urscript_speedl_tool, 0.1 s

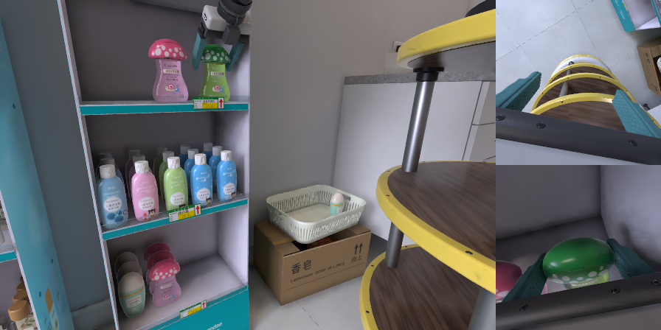R -96 -74 727, -38 66 64, 86 0 51, 86. L 118 -236 265, 0 100 0, 24 0 97, 110. Camera 824, 0 28 96, 100 -1 0

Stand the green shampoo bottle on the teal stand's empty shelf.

speedl(in_tool([0.000, 0.000, 0.000, 0.00, 0.00, 0.00]), a=5) # right
rq_move(28) # right
speedl(in_tool([0.000, 0.000, 0.000, 0.00, 0.00, 0.00]), a=5) # left
rq_move(0) # left
